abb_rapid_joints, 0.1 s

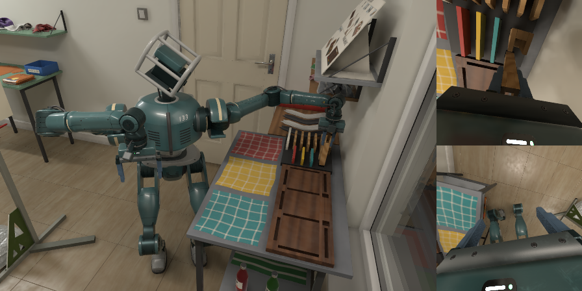R joints 121 32 -94 101 -61 98 -110, 403 -105 1023, 0 0 -100, 0 -100 0, 110. L joints 74 117 -71 70 -83 97 -73, 129 737 911, 2 -2 -100, 45 89 -1, 26. Torso joints 266. Base. Camera 1220 -7 1629, -84 16 -52, 18 98 2
T_ROB_R: MoveAbsJ [121.4,32.1,-93.8,100.8,-61.4,97.6,-110.3], vmax, fine, tool0;
T_ROB_R: g_MoveTo 110.0;
T_ROB_L: MoveAbsJ [74.4,117.1,-71.1,69.8,-83.5,96.9,-72.5], vmax, fine, tool0;
T_ROB_L: g_MoveTo 25.5;
Set_torso [265.6];
Set_base [0.0,0.0,0.0];

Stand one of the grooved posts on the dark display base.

T_ROB_L: MoveAbsJ [73.9,117.1,-70.0,69.5,-83.6,97.6,-72.5], vmax, fine, tool0;
T_ROB_L: g_MoveTo 0.3;
